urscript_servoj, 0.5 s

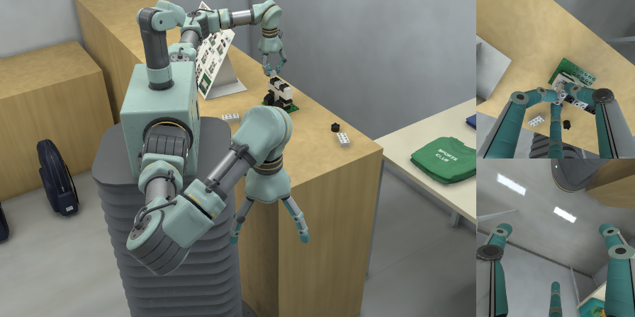R joints 169 81 -130 118 -136 164 118, 278 -441 1291, 0 0 -100, 89 46 0, 142, tips 0 -82 147, 71 41 147, -71 41 147. L joints 79 89 -76 82 -127 112 -43, 353 646 1086, 1 0 -100, 100 2 1, 20, tips 0 25 147, 5 -3 139, -20 -12 146. Torso joints 486. Base. Camera 240 -1233 2048, -2 80 -59, 100 -2 -5
servoj([2.9486, 1.4190, -2.2759, 2.0567, -2.3673, 2.8570, 2.0624]) # right
rq_move(0) # right
set_thumb([0.000, -0.082, 0.147]) # right
set_index([0.071, 0.041, 0.147]) # right
set_middle([-0.071, 0.041, 0.147]) # right
servoj([1.3742, 1.5571, -1.3306, 1.4358, -2.2181, 1.9532, -0.7429]) # left
rq_move(220) # left
set_thumb([0.000, 0.025, 0.147]) # left
set_index([0.005, -0.003, 0.139]) # left
set_middle([-0.020, -0.012, 0.146]) # left
set_torso([0.486])
set_base([0.000, 0.000, 0.0000])

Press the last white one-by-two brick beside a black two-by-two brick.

servoj([1.3306, 1.5626, -1.3570, 1.4454, -2.1565, 1.8475, -0.6723]) # left
rq_move(247) # left
set_thumb([0.000, 0.007, 0.139]) # left
set_index([0.002, -0.001, 0.137]) # left
set_middle([-0.006, 0.008, 0.135]) # left
set_base([0.000, 0.000, 0.0001])
